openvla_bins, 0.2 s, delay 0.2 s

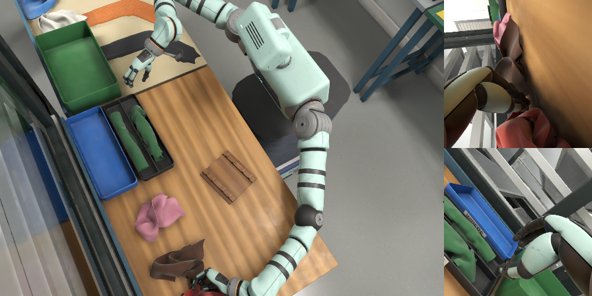R -284 -224 1144, -33 58 75, -66 42 -62, 42, tips 13 12 105, 18 67 105, 4 66 106. L -74 423 1036, -73 55 40, 56 82 -11, 0, tips 11 -36 105, 18 -39 104, 3 -41 106. Base. Camera 1938, 8 -40 -91

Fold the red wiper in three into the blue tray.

128 128 128 128 128 128 131 128 128 128 128 128 128 128 128 128 128 127 126 128 128 128 0 128 128 128 128 128 128 128 129 128 128 128 128
